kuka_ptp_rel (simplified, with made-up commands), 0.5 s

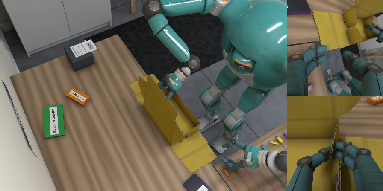R joints 113 52 -104 128 -158 87 30, 547 -101 34, 83 -3 -55, -3 -100 -1, 0, tips 0 -10 145, 12 5 144, -12 3 146. L joints 29 94 -11 108 -49 48 -99, 488 286 75, 30 -71 -64, -38 -70 60, 34, tips 0 26 145, 12 -25 146, -12 -25 147. Torso joints 383. Base. Camera 1042 440 1199, -33 -43 -84, -81 59 2

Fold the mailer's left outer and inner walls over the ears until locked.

R: PTP_REL {A1 -0.02, A2 0.00, A3 0.01, A4 -0.19, A5 0.04, A6 -0.20, A7 -0.08}
L: PTP_REL {A1 0.64, A2 -8.69, A3 -5.55, A4 -2.84, A5 -5.59, A6 -1.88, A7 -4.50}
L: GRIP(34.2)
